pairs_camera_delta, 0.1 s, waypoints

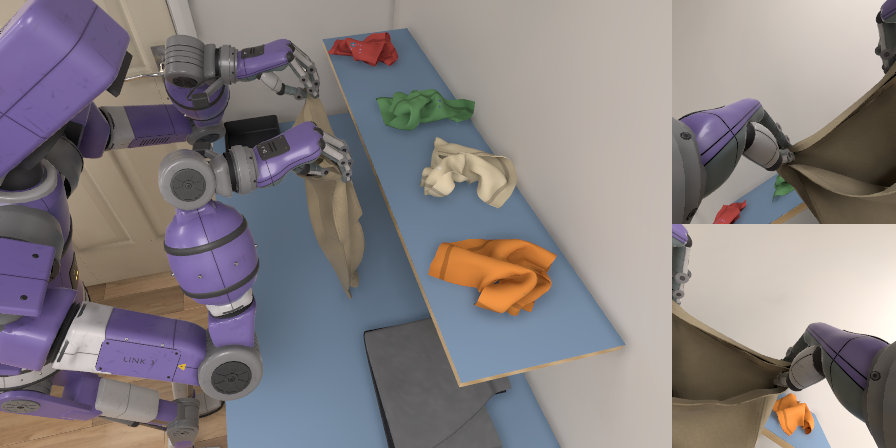R 3 -88 660, 68 26 69, 64 -66 -39, 0, tips 15 37 125, 22 50 126, 5 52 127, -12 47 122. L -44 -241 792, 72 40 57, -69 51 52, 0, tips 16 -36 124, 21 -48 125, 5 -48 126, -13 -47 121. Base. Camera 1700, -3 -65 -76

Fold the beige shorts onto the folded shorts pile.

R: position x=+1 y=+2 z=-1 rotation rx=+0.2 ry=-0.3 rz=+0.6 thumb thumb_x=+6 thumb_y=+43 thumb_z=-24 index index_x=-4 index_y=-25 index_z=-13 middle middle_x=+0 middle_y=-16 middle_z=-9 ring ring_x=+0 ring_y=+0 ring_z=+0 | L: position x=+0 y=-1 z=-1 grip=+1 thumb thumb_x=+4 thumb_y=-39 thumb_z=-22 index index_x=-3 index_y=+22 index_z=-13 middle middle_x=+0 middle_y=+13 middle_z=-8 | base forward=+0 left=+0 turn_left=+0.0
